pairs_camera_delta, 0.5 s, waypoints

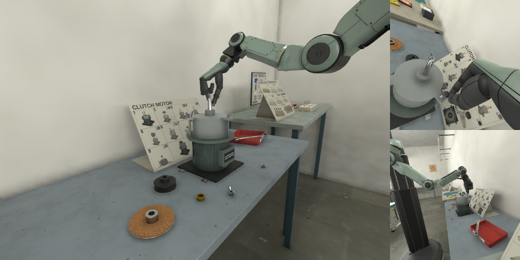R 72 -131 803, 3 97 24, -100 4 -3, 0, tips 19 45 148, 23 63 150, 8 52 86, -13 48 76. Base. Camera 337, -4 -97 -24

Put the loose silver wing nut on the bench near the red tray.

position x=+84 y=-18 z=+11 rotation rx=-0.1 ry=+0.0 rz=+0.0 thumb thumb_x=+1 thumb_y=+13 thumb_z=-4 index index_x=+2 index_y=-13 index_z=-5 middle middle_x=+0 middle_y=+0 middle_z=-8 ring ring_x=+0 ring_y=+1 ring_z=-6 | base forward=+0 left=+0 turn_left=+0.0
